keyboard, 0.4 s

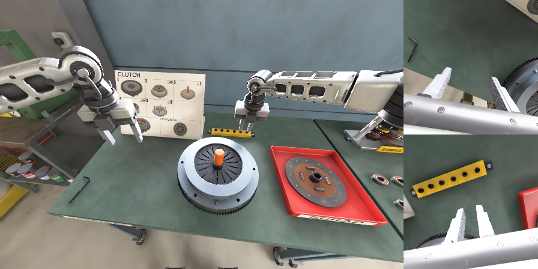R 184 386 424, 3 99 11, 98 0 -20, 22. L -233 301 279, 0 100 0, 99 0 14, 72. Base. Head 0 45. Camera 495, 0 71 71, 100 0 0

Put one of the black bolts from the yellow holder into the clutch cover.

R> d13 f54 w62 i2 e13 L> a108 r22 w11 e18
